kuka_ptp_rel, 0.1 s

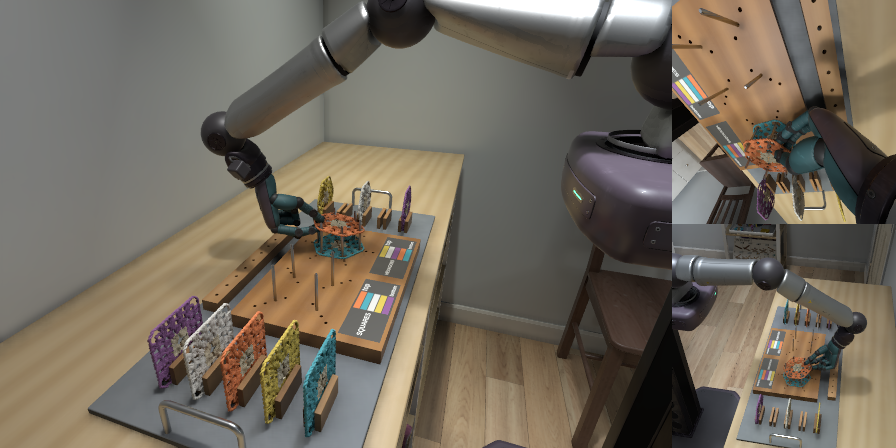R joints 8 81 20 44 -33 90 -19, 548 -62 90, -83 -45 -32, 26 20 -94, 0, tips 15 38 124, 24 53 125, 6 53 125, -10 43 56, -22 42 51. Torso joints 806. Base. Camera 277 588 421, 30 -85 -43, -94 -34 0

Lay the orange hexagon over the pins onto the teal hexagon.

PTP_REL {A1 0.50, A2 -0.48, A3 0.20, A4 1.56, A5 -0.03, A6 -2.27, A7 0.07}
GRIP(0.1)
